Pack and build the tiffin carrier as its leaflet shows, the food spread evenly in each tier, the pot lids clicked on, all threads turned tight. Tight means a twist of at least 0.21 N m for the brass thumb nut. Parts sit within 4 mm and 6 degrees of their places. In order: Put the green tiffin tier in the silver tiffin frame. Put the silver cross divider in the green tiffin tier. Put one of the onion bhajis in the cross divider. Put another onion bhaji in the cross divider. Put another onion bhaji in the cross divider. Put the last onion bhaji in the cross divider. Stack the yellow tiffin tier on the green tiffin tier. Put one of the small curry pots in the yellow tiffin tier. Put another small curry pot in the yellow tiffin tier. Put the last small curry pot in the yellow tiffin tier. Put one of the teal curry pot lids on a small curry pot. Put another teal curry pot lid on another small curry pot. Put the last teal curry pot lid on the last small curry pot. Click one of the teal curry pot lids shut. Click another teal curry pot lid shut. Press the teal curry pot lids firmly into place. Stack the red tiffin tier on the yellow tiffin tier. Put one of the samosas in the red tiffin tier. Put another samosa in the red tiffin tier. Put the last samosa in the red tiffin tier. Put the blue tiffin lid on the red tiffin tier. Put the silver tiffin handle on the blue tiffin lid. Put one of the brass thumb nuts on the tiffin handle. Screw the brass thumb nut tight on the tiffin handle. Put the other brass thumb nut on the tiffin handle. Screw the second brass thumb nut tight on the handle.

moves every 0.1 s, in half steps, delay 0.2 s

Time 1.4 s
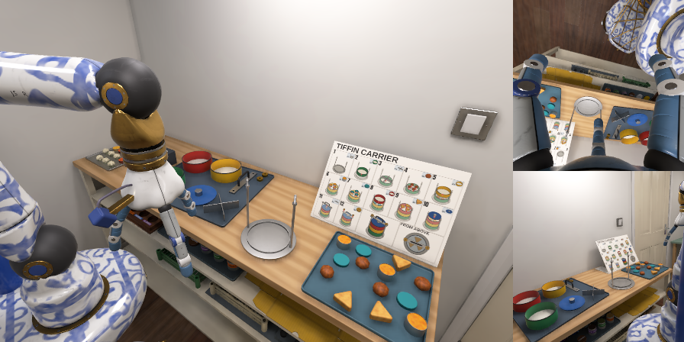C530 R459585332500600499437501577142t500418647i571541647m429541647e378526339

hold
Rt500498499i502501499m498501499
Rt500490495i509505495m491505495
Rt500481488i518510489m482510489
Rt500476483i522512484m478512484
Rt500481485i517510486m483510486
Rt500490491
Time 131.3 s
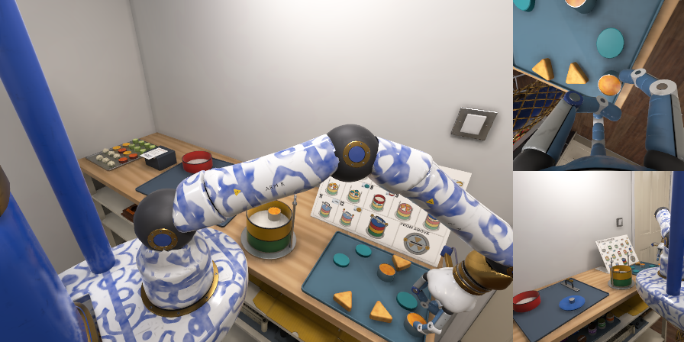C530 R593650341478594525561533428054t500522610i536521646m464520647e537553348

Rt500501502
R500502500
R496516501t500500503
R494530500t500500503
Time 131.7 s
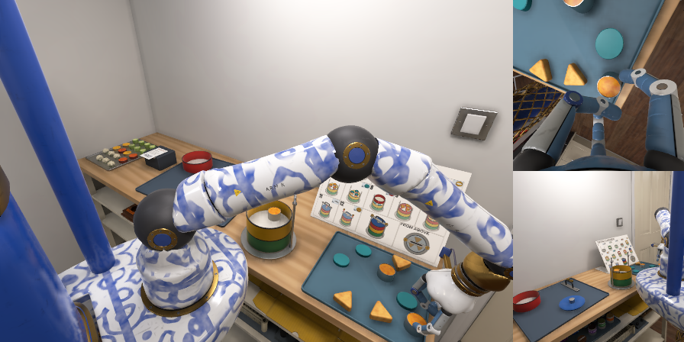C530 R593650341479595525561533428054t500523612i536521646m464520647e537553348

R494536502t500500503
R498530501t500500503
R500518500
R499506498499500498500t500500499
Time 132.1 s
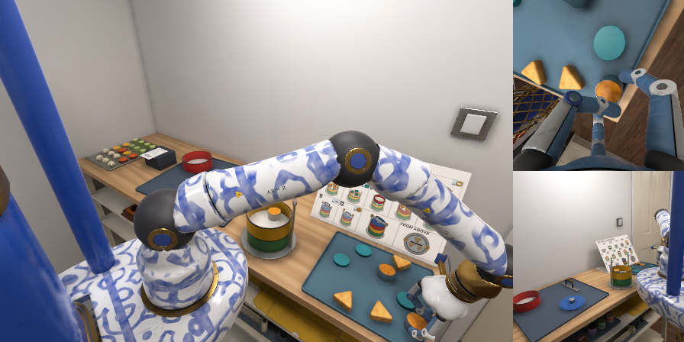C530 R592657341479594525561533428054t500523615i536521646m464520647e538556348

hold
R500498500
Rt500499499i495497500m506497500
Ri496498501m505497501
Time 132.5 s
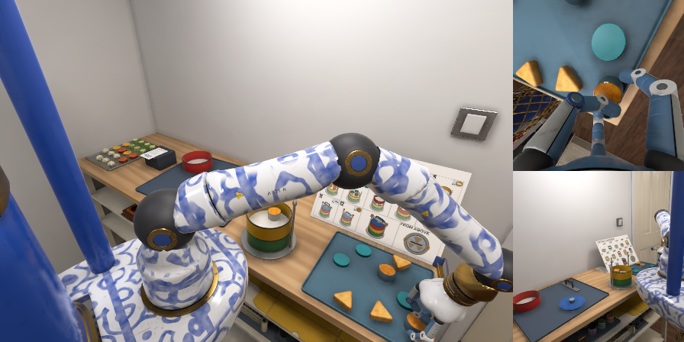C530 R592658341479595525561532428054t500523615i536521646m464520647e538556348

Ri496498501m505497501
Rt500500499i495497501m505497500
Rt500500498i495497500m506497499
Ri494497500m506496499
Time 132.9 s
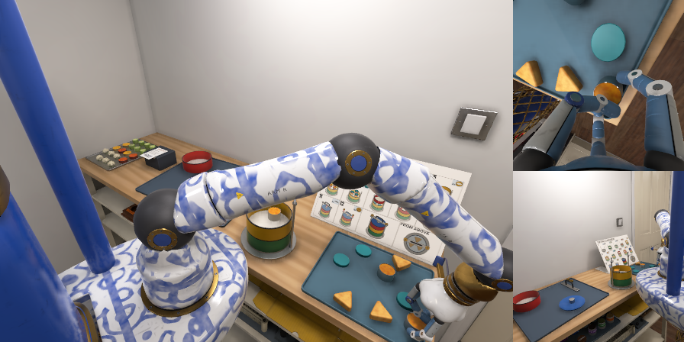C530 R592658341479595525561532428046t500522614i531518647m470517648e538556348

Rt500500498i494496499m506497499
Ri493497499m506497499
Rm507498499
Rt500500501m508499499
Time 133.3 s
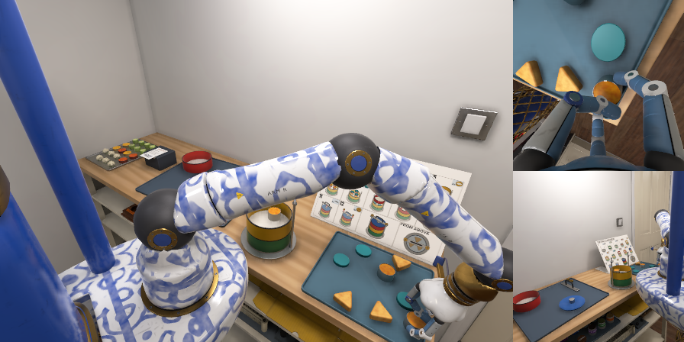C530 R592658341479595525561532428041t500523611i529515648m472514647e538556348

Rm510501498
Rt500500502m511501497
Rt500500503m512501497
R500494500
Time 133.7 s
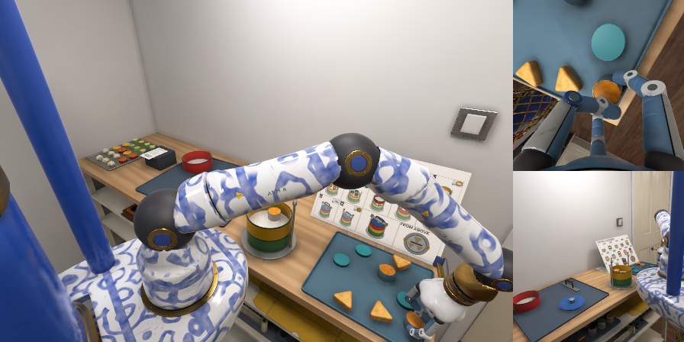C530 R592658341479595525561532428041t500523612i529515648m474515648e538556348

R499472502500498500500
R493442506
R482416511500496500500
R474402518500494500500e463428525
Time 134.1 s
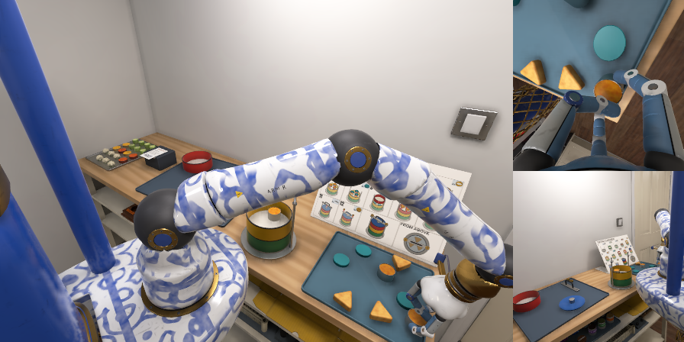C530 R592652342479595524562532428041t500523615i531515648m475517647e537552349

R462400527500490500500
R455402538500488500500
R444410543500486500500
R437416547498484501500
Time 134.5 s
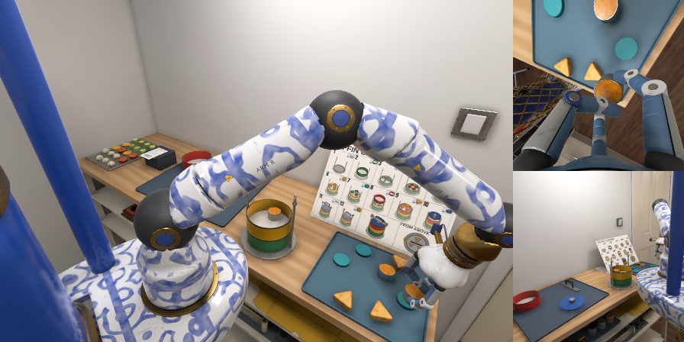C530 R586634346479595523566531432042t500523615i531515648m475517647e530539353

R432426553498482501500
R427432556499480502500
R423440559501480502500
R421446560501480502500
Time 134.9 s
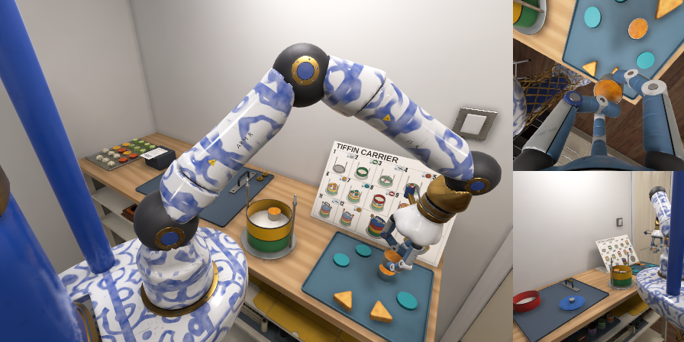C530 R571616358478596519575529441042t500523615i531515648m475517647e512520359

R418452563499478502500
R415458566499476502500
R413464566501478502500
R413470566501478502500
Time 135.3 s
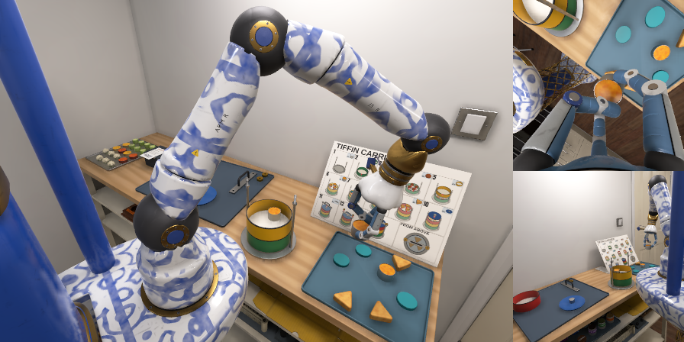C530 R554606371475596515583529452042t500523615i531515648m475517647e496509361

R412474569499476502500
R412480569499476502500
R410486569501476502500
R411490567501478502500
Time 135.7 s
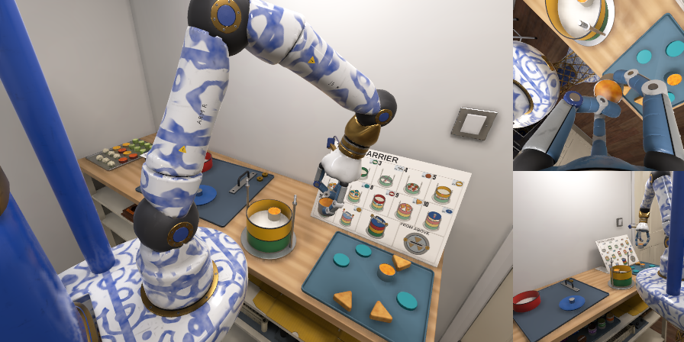C530 R536600385473596510590529467042t500523615i531515648m475517647e483503359

R412498569501476504500
R413508568501476504500
R417526565501478504500
R419544560501480502500
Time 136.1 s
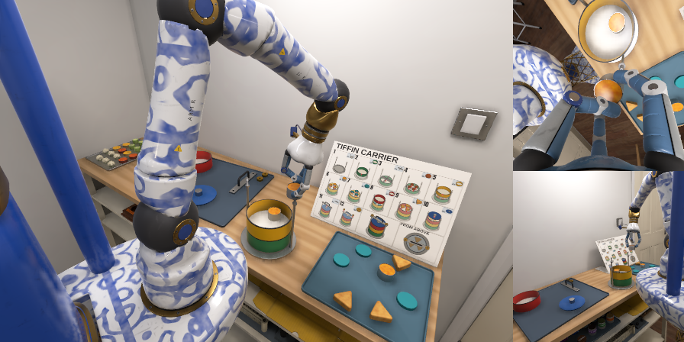C530 R520599397471595506593530480042t500523615i531515648m475517647e476501357

R430566553501484502500
R442580546502486501500
R457588533502488501500
R471588523502492501500
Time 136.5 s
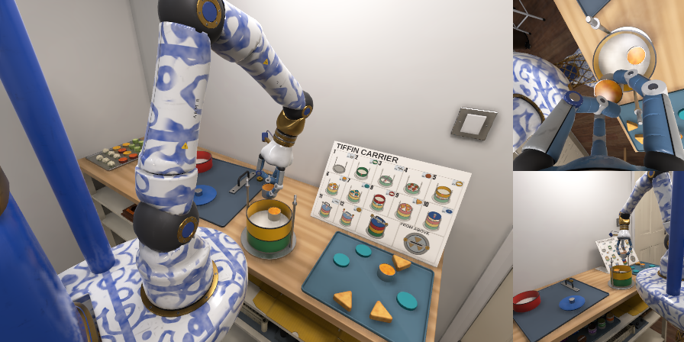C530 R504610410469595502595531493042t500523615i531515648m475517647e474502363

R484574511e518526549
R495556504
R498530501
R500510500500500500500
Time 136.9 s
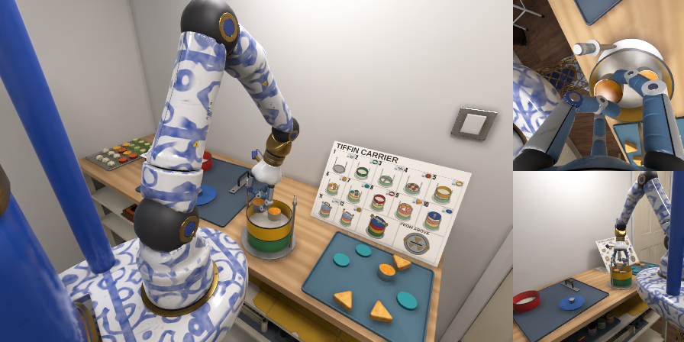C530 R498628414468595501595532498041t500523615i531515648m475517647e479508375

hold
hold
R494514502502502499500
R488528501502506499500
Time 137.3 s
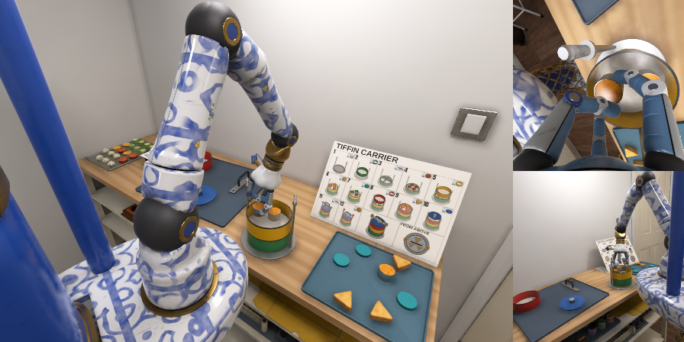C530 R498630414468595501595532498042t500523615i531515648m475517647e480509376

R490538501
R496540501
R500536500
R499528498
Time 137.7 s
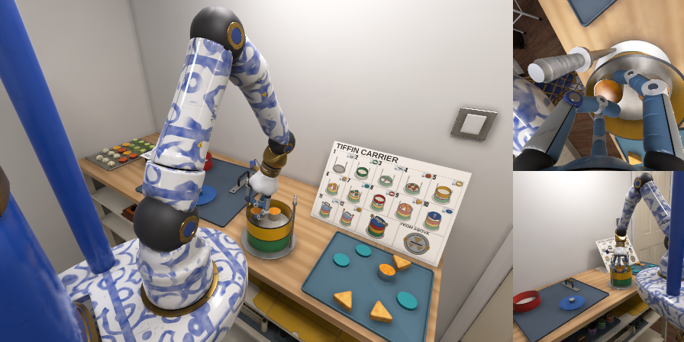C530 R496637415468595502595532496042t500523615i531515648m475517647e482511380

R499516498
hold
hold
hold
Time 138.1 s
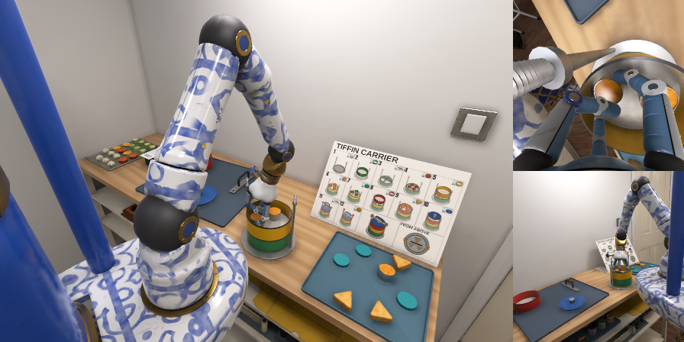C530 R496641415468595502595532496042t500523615i531515648m475517647e484513382

Ri506503500m495503500
hold
Ri506504500
Rt500500501i505504500m495502500
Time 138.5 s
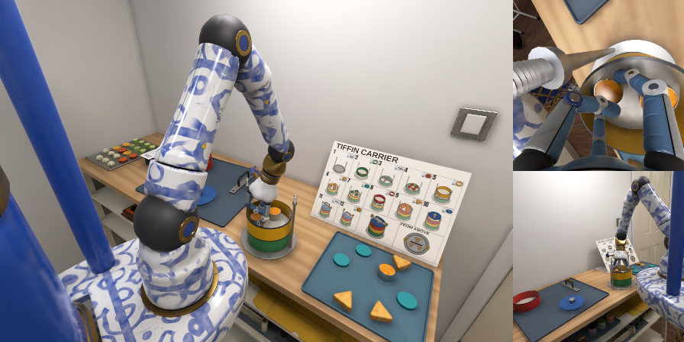C530 R496641415468595502595532496046t500523615i534516648m473518647e484513382

Rt500500502i501503499m494502500
Ri499502499m494501500
hold
Rt500500498m497500499
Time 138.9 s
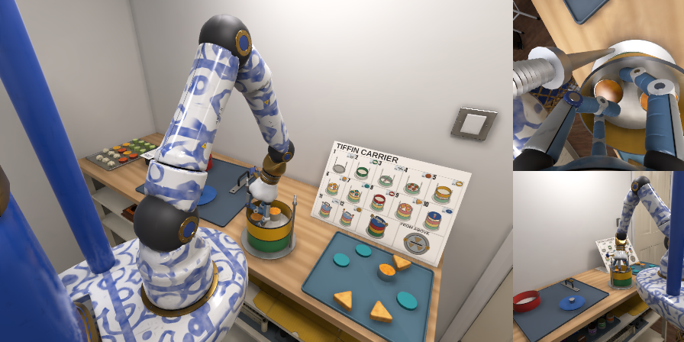C530 R496641415468595502595532496053t500523616i537520648m467521647e484513382

Rt500500498
Ri500500499
Rt500500498
Rt500499499
R500496500
R500472500
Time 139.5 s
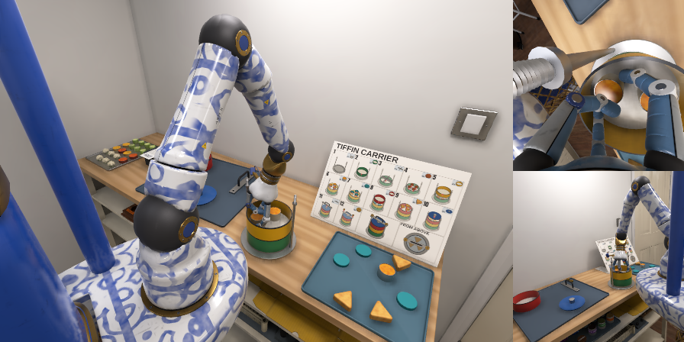C530 R496641415468595502595532496054t500523614i536520646m464521646e484513382

R504442501t500500499
R512416499500498500500
R524402495500494500500t500500498
R544404485499488498500t500500498
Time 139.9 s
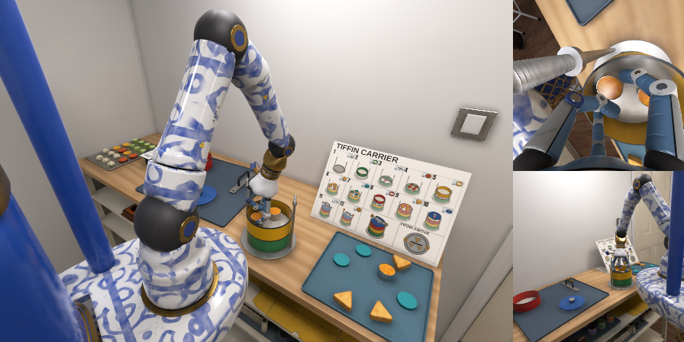C530 R497633415468595503595532496054t500522613i536520646m464521646e480508376

R563414474499480498500t500500498
R579436465499474498500t500501497
R591456462499470498500t500501498
R601478459499468496500t500500499
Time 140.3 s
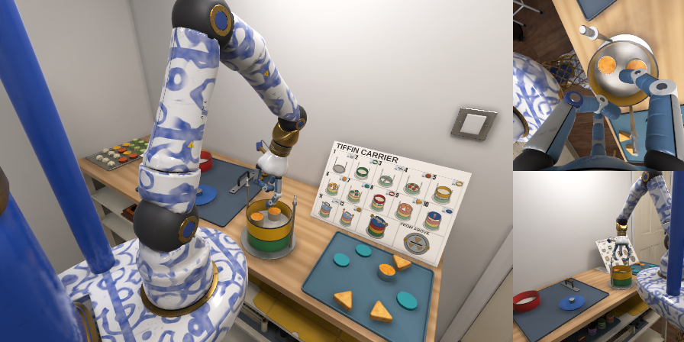C530 R505616412470595501595530504054t500522611i536520646m464521646e477504368

R604492456499466496500t500500501
R604504456497466497500t500500502
R604510456497466497500
R604514456499466498500t500500502
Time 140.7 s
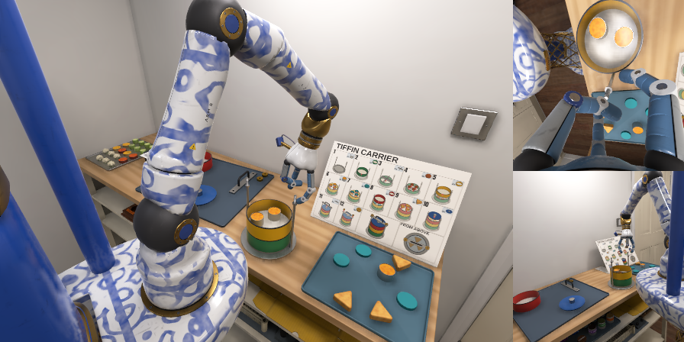C530 R528609401472596493592528528054t500523610i536520646m464521646e487508370

R602518456499466498500t500500502
R602526456498466499500t500500503
R598532457498466499500t500500503
R598538457498468499500t500500503
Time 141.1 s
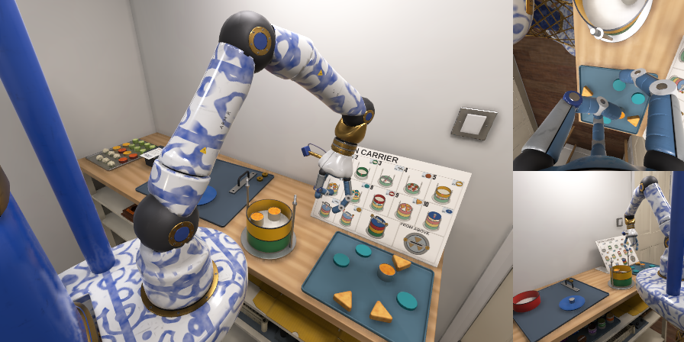C530 R549613392475596486582528549054t500523612i536520646m464521646e500516373

R596542458498468499500t500500502
R593552461498470499500t500500498
R590560464498470501500t500500498
R582570466498472501500
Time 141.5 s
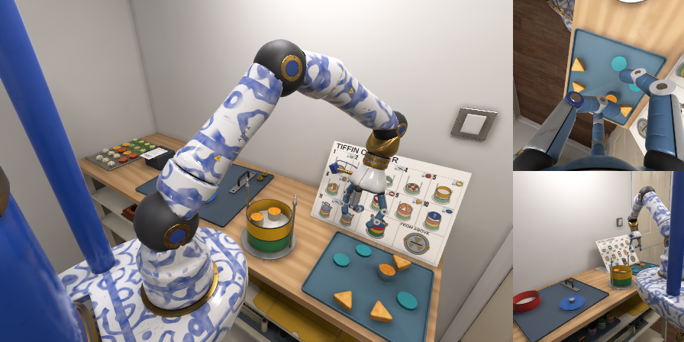C530 R567619383478595480571530564054t500523616i536520646m464521646e510524373

R575578470498476501500t500500498
R559586475498480499500t500499499
R545588481499484498500
R526574490499490498500t500499499
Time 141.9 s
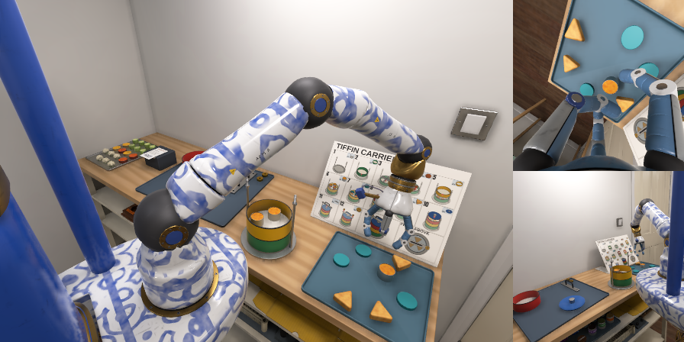C530 R586635375480595474555532577054t500523613i536520646m464521646e527545373

R513558496
R504532501t500500498
R500512500t500500498
Rt500501497
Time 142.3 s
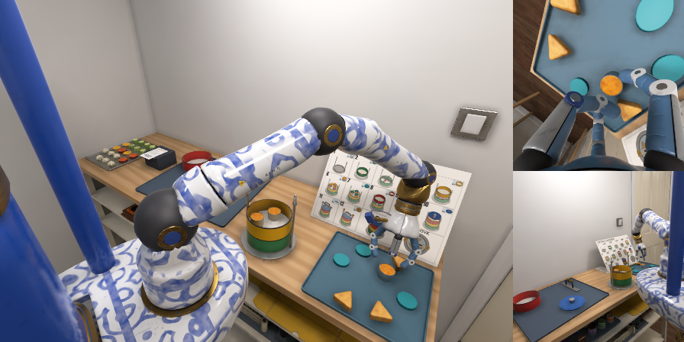C530 R591650373482594473550533580054t500522611i536520646m464521646e531554373

Rt500501498
R500502500t500501499
R502516499t500500501
R502530499
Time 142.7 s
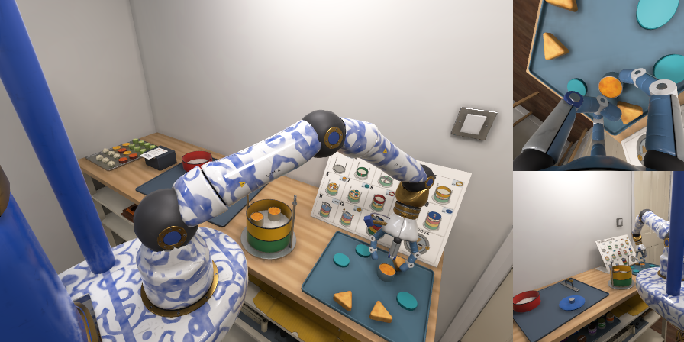C530 R591650373483595473551532580054t500523609i536520646m464521646e531553373

R502536499t500500502
R499532498t500500502
R500518500t500500502
Rt500500503
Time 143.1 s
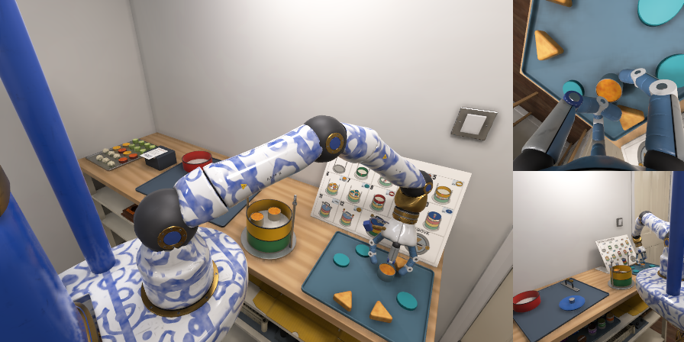C530 R591656372482595473551533580054t500523610i536520646m464521646e532558373

Rt500500503
Rt500500503
Rt500500502i495498500m505497500
Rt500500499i495498501m505498501
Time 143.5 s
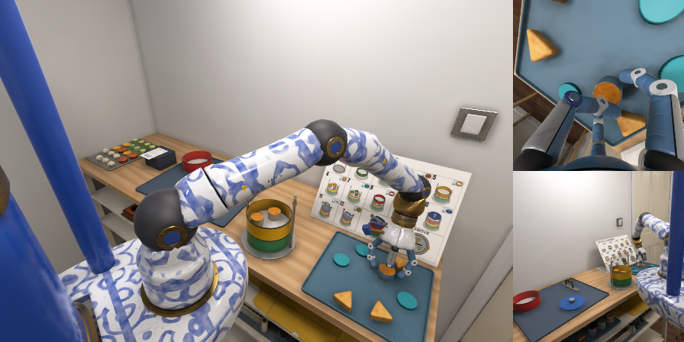C530 R591658373483595473551532580054t500523613i536520646m464521646e532558373

Rm505498501
Ri495497501m505497501
Rt500500499i495497500m505497500
Rt500500499i494496500m506496500
